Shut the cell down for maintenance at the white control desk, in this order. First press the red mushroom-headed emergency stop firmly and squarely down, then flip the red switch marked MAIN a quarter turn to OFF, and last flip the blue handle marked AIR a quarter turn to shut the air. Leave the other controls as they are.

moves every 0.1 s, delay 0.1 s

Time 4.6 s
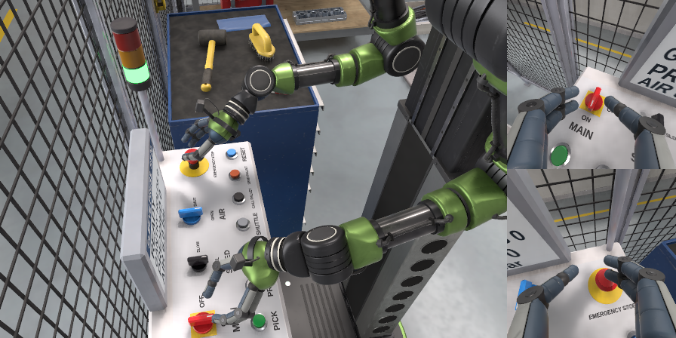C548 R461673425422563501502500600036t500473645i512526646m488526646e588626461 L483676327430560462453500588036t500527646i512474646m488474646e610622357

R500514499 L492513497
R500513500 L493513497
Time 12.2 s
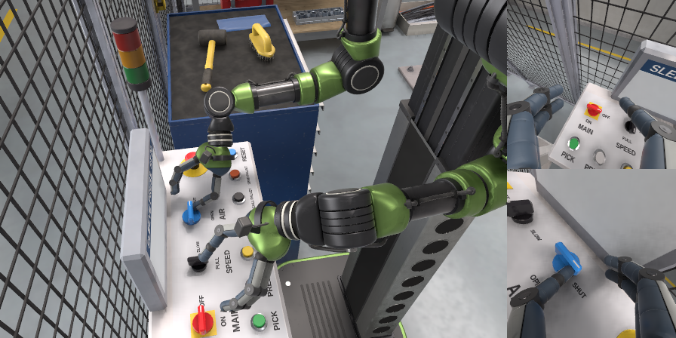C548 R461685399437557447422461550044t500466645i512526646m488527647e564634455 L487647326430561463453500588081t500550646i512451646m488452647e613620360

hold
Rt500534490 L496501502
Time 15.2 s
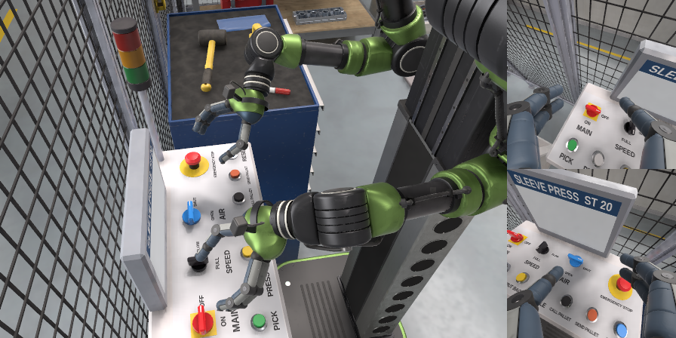C548 R479652411430561462443485581082t500450646i512549647m488549647e593624458 L486647327430561463453500588081t500550646i512451646m488452647e614619360

hold
hold
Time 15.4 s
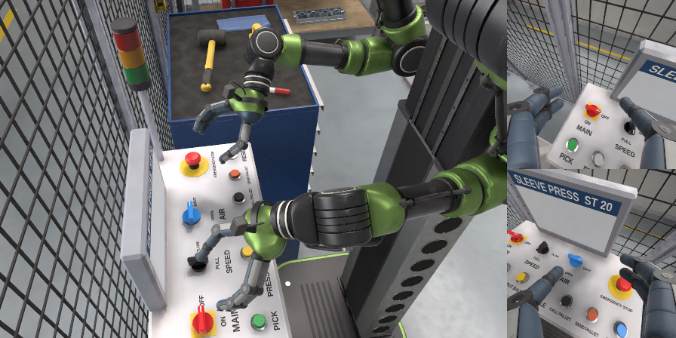C548 R479652411430561462443485581082t500450646i512549647m488549647e593624458 L486647327430561463453500588081t500550646i512451646m488452647e614619360

hold
hold
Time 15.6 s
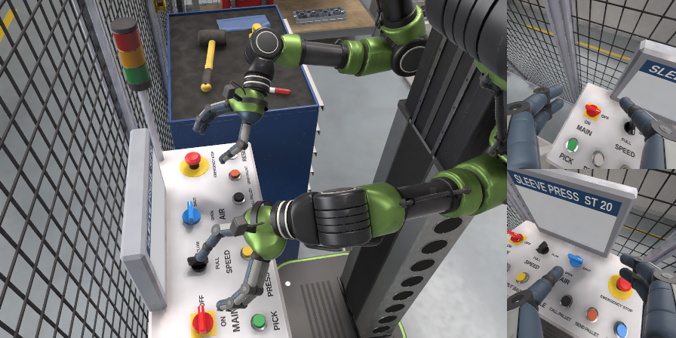C548 R479652411430561462443485581082t500450646i512549647m488549647e593624458 L486647327430561463453500588081t500550646i512451646m488452647e614619360

hold
hold
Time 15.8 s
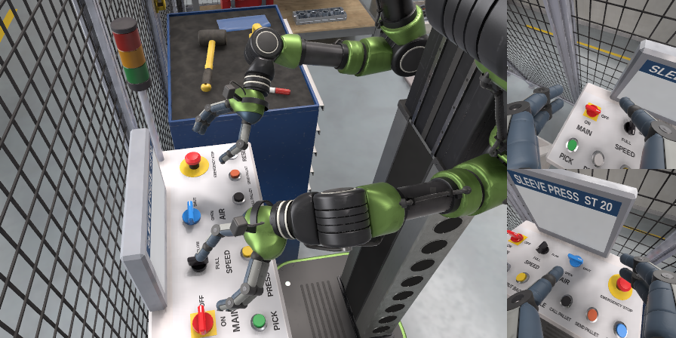C548 R479652411430561462443485581082t500450646i512549647m488549647e593624458 L486647327430561463453500588081t500550646i512451646m488452647e614619360

hold
hold
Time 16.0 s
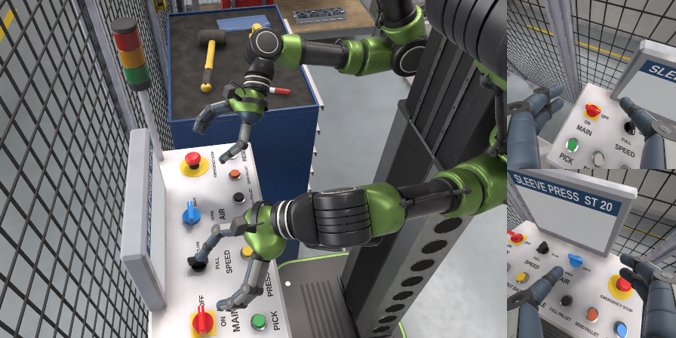C548 R479652411430561462443485581082t500450646i512549647m488549647e593624458 L486647327430561463453500588081t500550646i512451646m488452647e614619360

hold
hold
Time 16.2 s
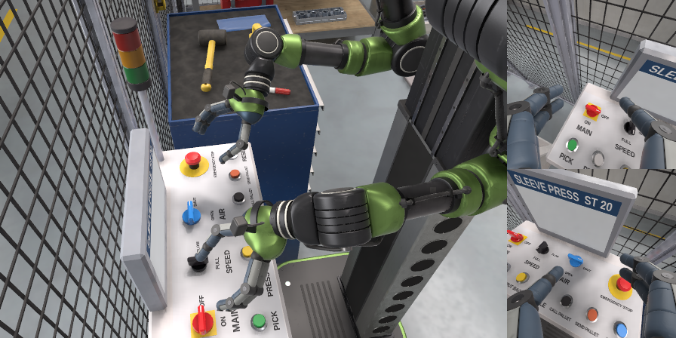C548 R479652411430561462443485581082t500450646i512549647m488549647e593624458 L486647327430561463453500588081t500550646i512451646m488452647e614619360

hold
hold
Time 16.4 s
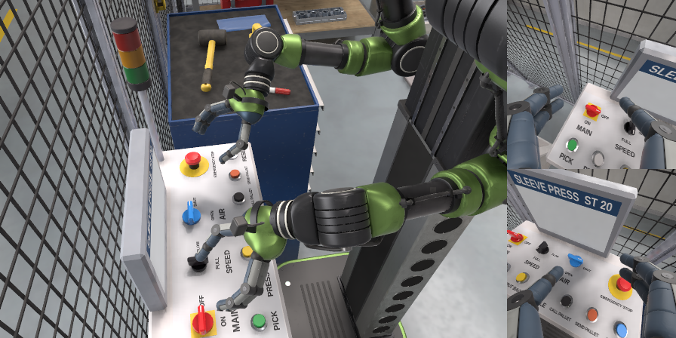C548 R479652411430561462443485581082t500450646i512549647m488549647e593624458 L486647327430561463453500588081t500550646i512451646m488452647e614619360

done
